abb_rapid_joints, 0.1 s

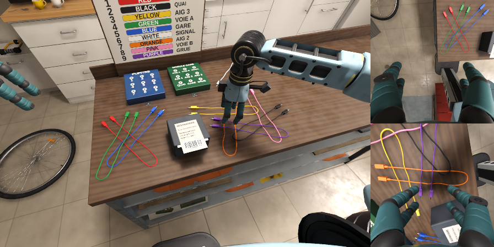R joints 94 57 -95 105 -88 88 66, 471 -245 95, 0 0 -100, -95 31 0, 52, tips 19 -32 131, 19 36 131, -19 36 131, -19 -36 131. L joints 135 60 -103 105 -61 110 -43, 400 271 319, 0 0 -100, 0 -100 0, 112, tips 19 66 131, 19 -66 131, -19 -66 131, -19 66 131. Torso joints 677. Base. Head -12 52. Camera 127 -16 521, 60 -13 -79, -21 -98 0
T_ROB_R: MoveAbsJ [94.3,56.8,-95.0,104.6,-88.1,88.2,65.8], vmax, fine, tool0;
T_ROB_R: g_MoveTo 52.1;
T_ROB_R: Set_thumb [18.6,-32.2,131.3];
T_ROB_R: Set_index [18.6,36.1,131.4];
T_ROB_R: Set_middle [-18.6,36.1,131.4];
T_ROB_R: Set_ring [-18.6,-36.0,131.4];
T_ROB_L: MoveAbsJ [135.4,60.1,-103.2,104.7,-61.1,109.7,-42.9], vmax, fine, tool0;
T_ROB_L: g_MoveTo 111.7;
T_ROB_L: Set_thumb [18.6,66.1,131.0];
T_ROB_L: Set_index [18.6,-66.0,131.1];
T_ROB_L: Set_middle [-18.6,-66.1,131.1];
T_ROB_L: Set_ring [-18.6,66.1,131.0];
Set_torso [677.2];
Set_base [0.0,0.0,0.0];
Set_head [-12.3,51.6];

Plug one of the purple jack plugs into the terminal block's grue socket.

T_ROB_R: MoveAbsJ [91.1,55.6,-96.4,103.5,-90.9,84.3,66.1], vmax, fine, tool0;
T_ROB_R: g_MoveTo 30.2;
T_ROB_R: Set_thumb [18.6,-20.3,131.3];
T_ROB_R: Set_index [18.6,24.1,131.4];
T_ROB_R: Set_middle [-18.6,24.1,131.4];
T_ROB_R: Set_ring [-18.6,-24.0,131.4];
